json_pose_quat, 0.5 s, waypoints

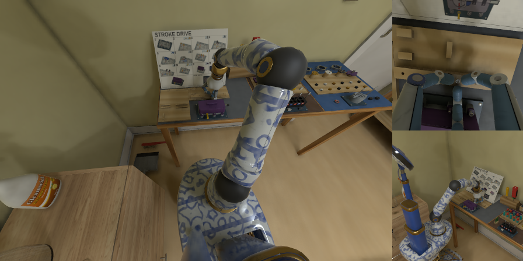R 575 -107 15, 21 3 -98, -52 -84 -14, 15, tips 0 -16 133, 13 8 132, -13 7 132. Base. Head -14 57. Camera 7 134 563, 52 -13 -84, -25 -97 0
{"arm": {"position": [0.575, -0.107, 0.015], "rotation": [0.044, -0.955, 0.276, -0.097], "gripper": 0.015, "thumb": [0.000, -0.016, 0.133], "index": [0.013, 0.008, 0.132], "middle": [-0.013, 0.007, 0.132]}, "base": [0.000, 0.000, 0.000], "head": [-0.251, 1.001]}

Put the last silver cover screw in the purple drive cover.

{"arm": {"position": [0.575, -0.107, 0.014], "gripper": 0.002, "thumb": [0.000, -0.007, 0.133], "index": [0.007, 0.004, 0.133], "middle": [-0.008, 0.005, 0.133]}, "head": [-0.253, 1.000]}
